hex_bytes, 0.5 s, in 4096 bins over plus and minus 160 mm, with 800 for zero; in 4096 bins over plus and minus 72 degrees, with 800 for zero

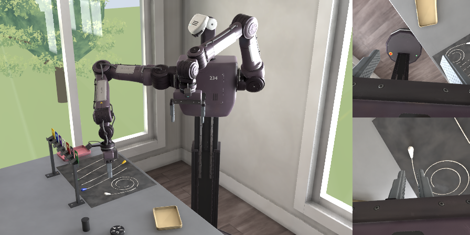R -320 945 1657, 4 98 -17, -21 18 96, 20. L 44 604 1505, 0 100 0, -99 0 11, 110. Camera 1049, 0 37 93, 100 0 0

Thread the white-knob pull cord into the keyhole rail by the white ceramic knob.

8058228EB7FB7FC801D058057FF801800800800000
